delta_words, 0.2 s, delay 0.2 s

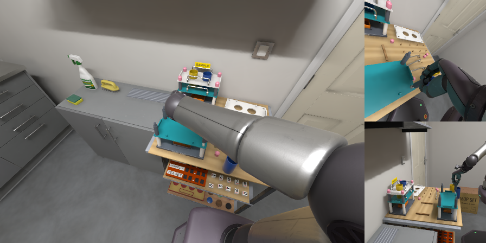R 98 470 355, 5 100 2, 92 -5 40, 11, tips 15 31 124, 24 56 125, 6 58 125, -10 43 55, -22 41 51. Base. Camera 1517, 0 75 66, 100 0 0

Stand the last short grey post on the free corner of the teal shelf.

R right 1 down 22 ccw 1 close 10t502521493i497489496m500488494r500500500l500500500
